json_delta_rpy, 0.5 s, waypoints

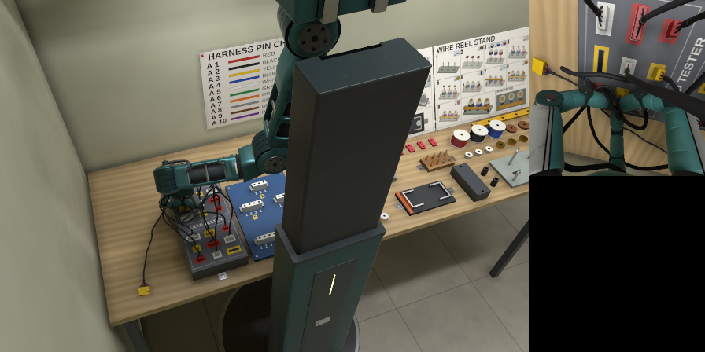R 242 272 844, 11 -5 -99, -92 38 -12, 15, tips 0 -21 135, 11 7 135, -12 7 135. Base. Camera -630 386 1924, 61 -26 -75, -38 -93 2

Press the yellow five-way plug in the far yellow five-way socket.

{"arm": {"position": {"x": -1.0, "y": 0.1, "z": 1.8}, "rotation": {"roll": 0.0, "pitch": -0.1, "yaw": 0.0}, "grip": 0.20, "thumb": {"thumb_x": 0.0, "thumb_y": -7.0, "thumb_z": 3.3}, "index": {"index_x": 10.1, "index_y": 5.8, "index_z": 4.1}, "middle": {"middle_x": -9.9, "middle_y": 5.7, "middle_z": 4.1}}}
